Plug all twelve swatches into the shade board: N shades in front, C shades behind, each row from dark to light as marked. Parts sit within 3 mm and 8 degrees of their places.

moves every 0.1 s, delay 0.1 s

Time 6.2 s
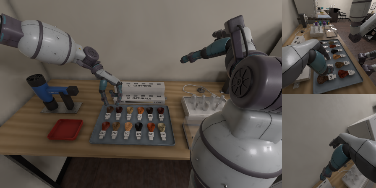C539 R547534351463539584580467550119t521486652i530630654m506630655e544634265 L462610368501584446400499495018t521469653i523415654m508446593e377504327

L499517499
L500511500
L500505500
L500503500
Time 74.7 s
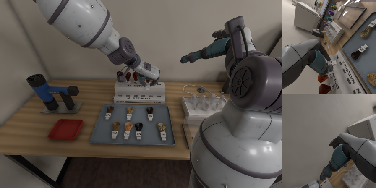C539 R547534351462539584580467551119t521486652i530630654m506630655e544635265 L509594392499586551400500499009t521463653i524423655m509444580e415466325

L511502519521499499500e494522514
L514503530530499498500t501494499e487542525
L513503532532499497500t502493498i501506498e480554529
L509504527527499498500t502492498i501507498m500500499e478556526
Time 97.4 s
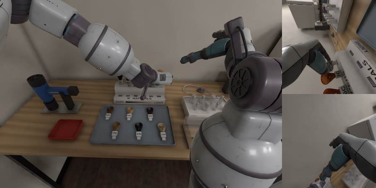C539 R547534351462539584580467551119t521486652i530630654m506630655e544635264 L527602412495554584400502493009t522463653i523423655m509445581e418498344

L499503501e493511502
Le493511502
L500502500e493511502
L501501499e493512502
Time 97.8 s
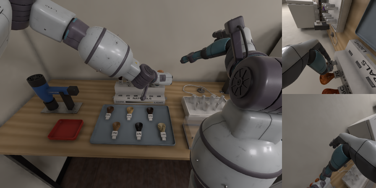C539 R547534351462539584580467551119t521486652i530630654m506630655e544635265 L527603412495554584400502493009t522463653i524423655m509445582e416502345

L500502500m500501501e495512502
L500502500e494509501
L500501500e495508501
Le497507501
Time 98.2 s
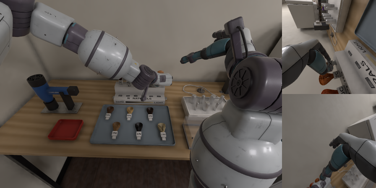C539 R547534351462539584580467551119t521486652i530630654m506630655e544635264 L527604413495553584400502493008t521463653i524423655m509446583e413506346

hold
hold
hold
L500501500t501495499i500505499
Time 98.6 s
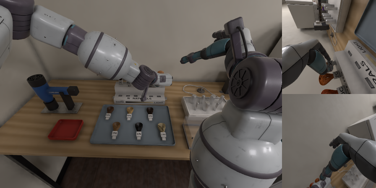C539 R547534351462539584580467551119t521486652i530630654m506630655e544635264 L527604412495553584400502493008t521463653i524423655m509446583e412508346

L500503500500499499500m500499499e497506501
L500505501499499499500t502494499i501506499e495513502
L500507501499499499500i501507498m500499498e493515502
L500505501499499499500t500497499e495514502
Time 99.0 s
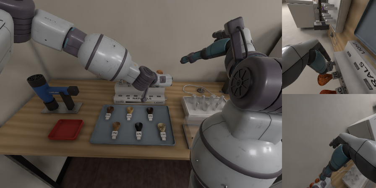C539 R547534351462539584580467551119t521486652i530630654m506630655e544635265 L527605413494554584400503492003t522459652i524427655m509445582e411510346

L500505500499499499500t499498500i500504499e495509501
L500503501500499498500t499499500e499506501
L499505500e500506501
L499503501t500499500
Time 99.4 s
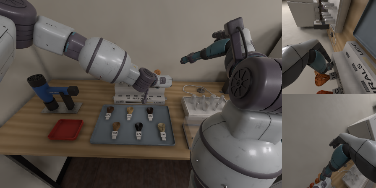C539 R547534351462539584580467551119t521486652i530630654m506630655e544635264 L527607413494555583401505490000t522457652i525430654m509444581e410514347

L499502501499500500500i500502500
Lt500499500
Lt500497499i500503499m500500499
Lt500498500i500502500
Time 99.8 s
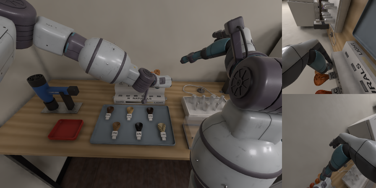C539 R547534351462539584580467551119t521486652i530630654m506630655e544635265 L527608413494556583401505490000t522456652i525432654m509444581e410515347

hold
hold
L500499494t500499500i500502500m500500501
L500498487499500500500t500498500
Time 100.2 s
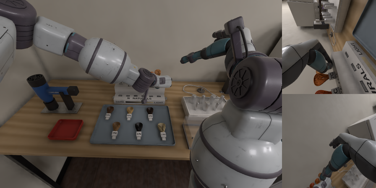C539 R547534351462539584580467551119t521486652i530630654m506630655e544635264 L527608413494556583401505490000t522454652i525434654m509445580e410515347

L500495486495501500500t500497499i500503499m500500501
L499492490492502501500t499503501i499495501m500501506
L499492495493502501500i499495501m500501512
Lt500499500i500501500m500501509
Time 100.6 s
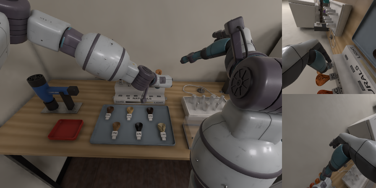C539 R547534351462539584580467551119t521486652i530630654m506630655e544635264 L527606408496561579400504492000t521454652i525433654m509446585e409511346

Lt501492498i501508497m500500501
Lt502488497i502512496m500500496
L500497499t501493498i501506498
L501493497t500504500i499495500m500500501
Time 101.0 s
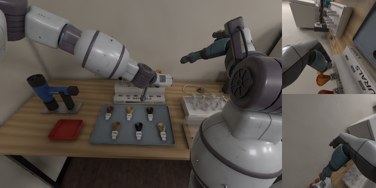C539 R547534351462539584580467551119t521486652i530630654m506630655e544635264 L527605407496563578400503492000t522451652i525436653m509446588e409508345

L502488495t500515501i498483501m500500505
L502484495t500517501i498480501
L501482497499499499500i498485501
L501482499497497498500
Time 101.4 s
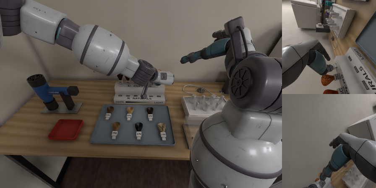C539 R547534351462539584580467551119t521486652i530630654m506630655e544635264 L527600405496563578400504492013t522465653i523418654m509446592e408505344

L501480502494493497500
L501479503491489495500
L502477504488485492500e502488496
L502477505486482490500e499496498
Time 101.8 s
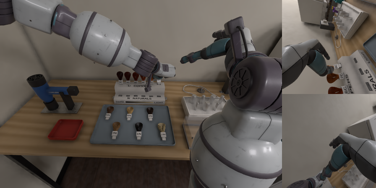C539 R547534351462539584580467551119t521486652i530630654m506630655e544635264 L528592406492571570402509480018t522469653i523415655m509446592e409498342

L501478506484480490500e501497499
L501480507483479489500
L502482508483479489500
L502485508483479489500
